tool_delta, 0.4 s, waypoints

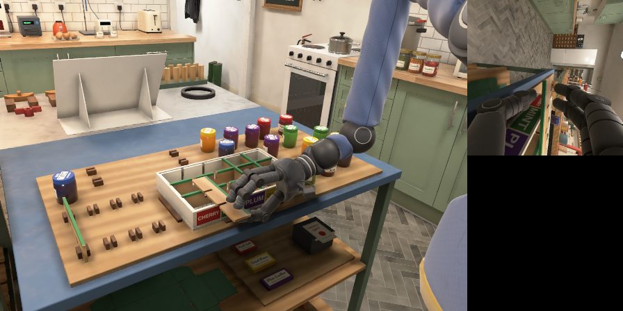R 38 456 681, -80 30 -52, -25 -95 -16, 30, tips 0 -27 177, 15 26 178, -15 26 178. Base. Camera 525, 2 43 90, 100 -5 0

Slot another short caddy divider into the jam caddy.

R500500500500500500491t500505500i500495500m500496500
